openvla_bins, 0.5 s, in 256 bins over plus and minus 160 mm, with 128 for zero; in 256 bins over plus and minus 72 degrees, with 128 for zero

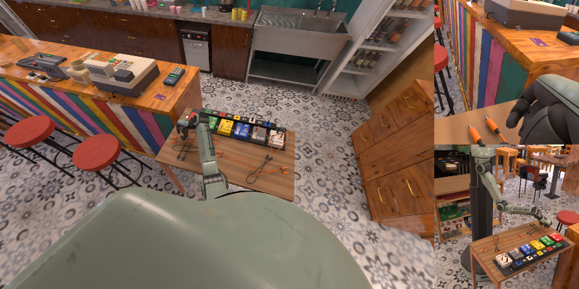R -239 -56 945, -35 68 65, -50 -72 48, 12, tips 22 34 129, 24 78 131, 8 52 90, -13 48 80. Base. Head 38 57. Camera 817, 0 -55 -84

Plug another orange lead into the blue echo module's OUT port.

95 151 145 133 127 117 32 128 128 128 128 128 128 128 128 128 128 128 128 128 128 128 128 128
